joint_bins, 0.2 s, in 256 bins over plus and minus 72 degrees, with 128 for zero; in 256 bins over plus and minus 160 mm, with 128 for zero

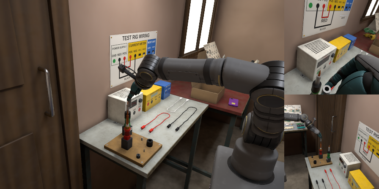R joints 91 -41 88 102 3 51 101, 524 29 247, 50 3 -87, 7 -100 0, 3, tips 13 27 105, 13 49 105, 6 37 59. Torso joints 461. Base. Camera 206 676 559, 36 -85 -38, -91 -40 5

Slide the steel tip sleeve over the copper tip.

129 127 130 129 129 126 129 0 128 128 128 128 128 128 128 128 128 128 128 128 128
